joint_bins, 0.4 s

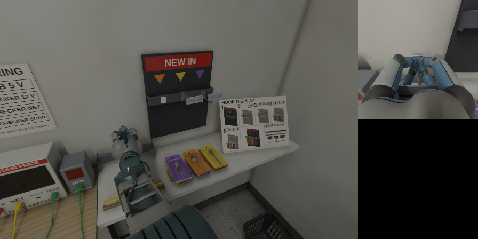R joints -82 51 -5 131 8 -31 140, 556 397 231, 91 40 -7, 24 -67 -70, 0, tips 0 -10 156, 10 0 158, 0 9 158, -8 0 158. Torso joints 461. Base. Camera 30 164 608, 87 1 -50, 1 -100 0

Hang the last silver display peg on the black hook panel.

179 136 86 124 64 175 101 0 128 128 128 128 128 128 128 128 128 128 128 128 128 128 128 128
